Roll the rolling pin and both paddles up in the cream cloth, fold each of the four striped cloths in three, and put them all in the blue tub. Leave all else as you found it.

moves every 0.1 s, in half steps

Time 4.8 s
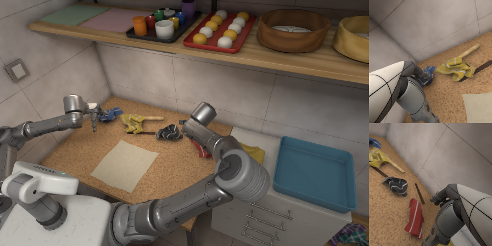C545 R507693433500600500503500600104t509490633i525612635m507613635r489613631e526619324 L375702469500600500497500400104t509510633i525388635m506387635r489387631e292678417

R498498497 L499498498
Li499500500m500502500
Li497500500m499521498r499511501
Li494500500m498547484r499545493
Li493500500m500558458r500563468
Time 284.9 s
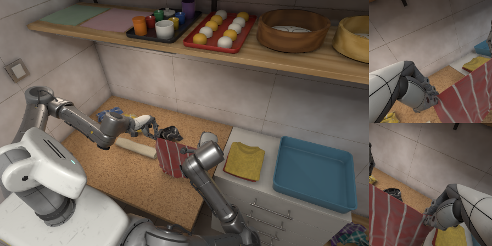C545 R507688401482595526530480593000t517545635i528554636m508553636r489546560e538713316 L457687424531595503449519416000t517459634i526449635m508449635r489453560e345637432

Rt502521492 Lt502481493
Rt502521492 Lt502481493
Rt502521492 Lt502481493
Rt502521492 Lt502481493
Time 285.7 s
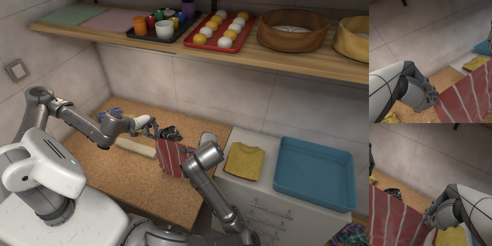C545 R507688401482595526530480593000t517545635i528554636m508553636r489546560e538713316 L457687424531595503449519416000t517459634i526449635m508449635r489453560e345637432

Rt502521492 Lt502481493
R501502502498500501500t502521492 L501502502t502481493
R503508510497502502500t502521492 L504508507498500501500t502481493
R508514518495502503500t502521492 L509516516497500502500t502481493
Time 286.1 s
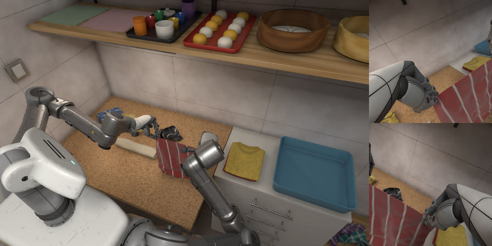C545 R508689403482595525530482593000t518545635i528554636m508553636r489546560e537713317 L458689426530595502448518416000t517459634i526449635m508449635r489453560e345638432

R510518526492500502500t502521492 L513520523495500503500t502481493
R513520532492500502500t502521492 L515522531493500504500t502481493
R516522537490500503500t502521492 L516520537491500505500t502481493
R518522540490500503500t502521492 L518520540491500505500t502481493
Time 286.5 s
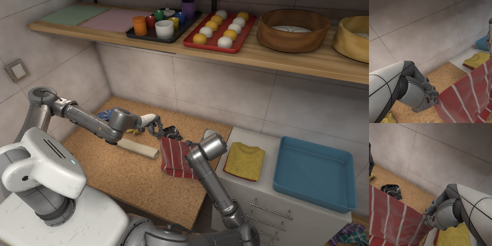C545 R510693409480596519531488594000t518545635i528554636m508553636r489546560e537712320 L461693431527596498448513416000t517459634i526449635m508449635r489453560e347639432

R519520542490500503500t502521492e502494515 L519518542491500505500t502481493e519492505
R519520542490500503500t502521492e501486527 L519518542490500506500t502481493
R520520539489500504500t502521492 L519520542490500506500t502481493
R517522539490502503500t502521492 L520524539491500505500t502481493
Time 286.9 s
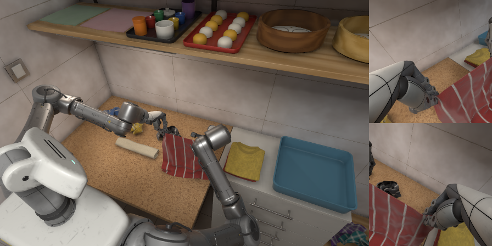C545 R514698417477597511530496595000t518545635i528554636m508553636r489546560e538709325 L465698440523597490447504415000t517459634i526449635m508449635r489453560e351637433

R517524539492502502500t502521492 L520524539493500504500t502481493
R517526539492500502500t502521492 L517524539494500506500t502481493
R516528537492500502500t502521492 L516526537493500504500t502481493
R517528534t502521492 L515528535495500503500t502481493
